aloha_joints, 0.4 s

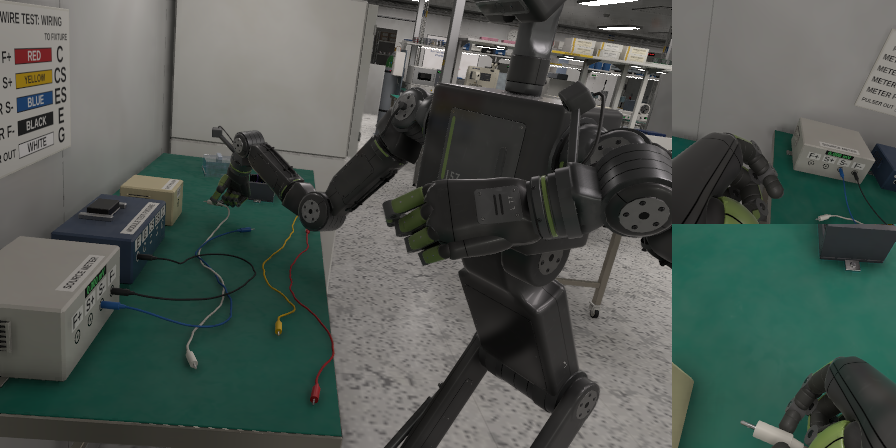R joints 20 28 69 82 -15 -88 73, 253 -744 48, 54 -8 -83, -68 -63 -38, 2, tips 18 34 107, 18 56 108, 7 45 64, -10 41 57, -22 41 52. L joints 26 70 -8 119 -71 54 -144, 419 203 335, -11 -81 -58, -98 19 -8, 14, tips 17 -27 107, 18 -67 108, 6 -44 74, -10 -40 66, -21 -39 60. Torso joints 440. Base. Camera 831 623 512, -56 -77 -31, -83 55 13
[0.445, 1.227, -0.139, 2.071, -1.231, 0.948, -2.515, 0.14, 0.017, -0.027, 0.107, 0.018, -0.067, 0.108, 0.006, -0.044, 0.074, -0.010, -0.040, 0.066, -0.021, -0.039, 0.060, 0.345, 0.488, 1.212, 1.424, -0.261, -1.534, 1.282, 0.02, 0.018, 0.034, 0.107, 0.018, 0.056, 0.108, 0.007, 0.045, 0.064, -0.010, 0.041, 0.057, -0.022, 0.041, 0.052, 0.440, 0.000, 0.000, 0.000]

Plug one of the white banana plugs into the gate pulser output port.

[0.446, 1.227, -0.140, 2.071, -1.231, 0.948, -2.515, 0.14, 0.017, -0.027, 0.107, 0.018, -0.068, 0.108, 0.006, -0.044, 0.074, -0.010, -0.040, 0.066, -0.021, -0.039, 0.060, 0.373, 0.589, 1.248, 1.220, -0.055, -1.463, 1.073, 0.00, 0.018, 0.036, 0.105, 0.020, 0.050, 0.105, 0.007, 0.045, 0.064, -0.010, 0.043, 0.056, -0.021, 0.041, 0.052, 0.440, 0.000, 0.000, 0.000]
